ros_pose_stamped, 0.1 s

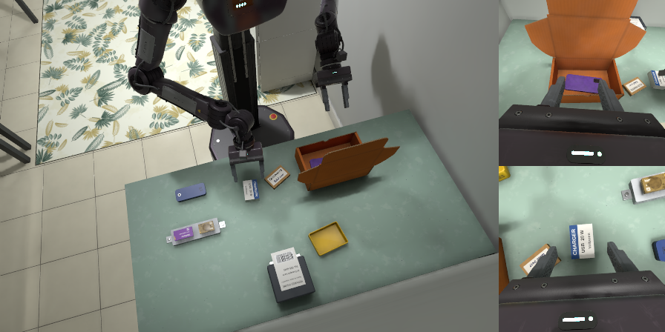R 475 -201 90, 48 -16 -87, -31 -95 0, 82. L 427 157 213, 81 -22 -54, -26 -96 0, 54. Base. Camera 889 -330 1070, -41 14 -90, 43 90 -6
right_pose: {position: {x: 0.4751, y: -0.2009, z: 0.0896}, orientation: {x: 0.954, y: -0.151, z: 0.256, w: 0.042}}
right_gripper: {position: 0.0824}
left_pose: {position: {x: 0.4270, y: 0.1566, z: 0.2127}, orientation: {x: 0.869, y: -0.116, z: 0.477, w: 0.065}}
left_gripper: {position: 0.0542}
base: {forward: 0.0000, left: 0.0000, turn_left: 0.000}

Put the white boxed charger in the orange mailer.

right_pose: {position: {x: 0.4778, y: -0.2016, z: 0.0825}, orientation: {x: 0.954, y: -0.151, z: 0.256, w: 0.042}}
left_pose: {position: {x: 0.4271, y: 0.1567, z: 0.2126}, orientation: {x: 0.869, y: -0.116, z: 0.477, w: 0.065}}
base: {forward: 0.0002, left: 0.0001, turn_left: 0.000}
